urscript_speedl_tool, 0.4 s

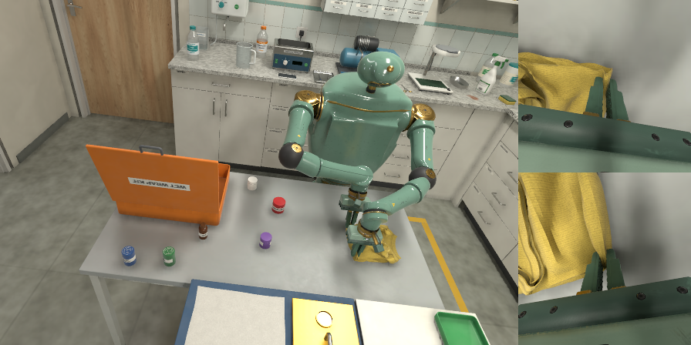R 464 921 886, -1 95 -30, -100 1 5, 8. L 455 922 749, -1 100 0, -100 -1 4, 7. Base. Camera 941, 7 62 79, 99 -11 0

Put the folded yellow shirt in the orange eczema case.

speedl(in_tool([0.016, -0.012, -0.060, 0.02, 0.00, -0.05]), a=5) # right
rq_move(245) # right
speedl(in_tool([0.000, -0.012, -0.064, 0.00, -0.01, -0.06]), a=5) # left
rq_move(246) # left
set_base([0.000, 0.000, 0.000])
